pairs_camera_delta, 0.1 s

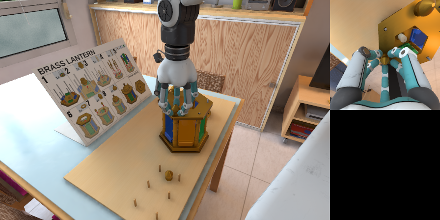R 31 -7 537, 2 82 58, 92 22 -33, 30, tips 0 -23 147, 22 -6 146, 13 19 147, -13 19 146, -22 -8 147. Camera 488, -1 -82 -58

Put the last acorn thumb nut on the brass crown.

position x=+0 y=-2 z=-2 grip=+2 thumb thumb_x=+0 thumb_y=+0 thumb_z=+0 index index_x=+1 index_y=-1 index_z=+0 middle middle_x=+1 middle_y=+1 middle_z=+0 ring ring_x=-1 ring_y=+1 ring_z=+0 little little_x=+0 little_y=+0 little_z=+0
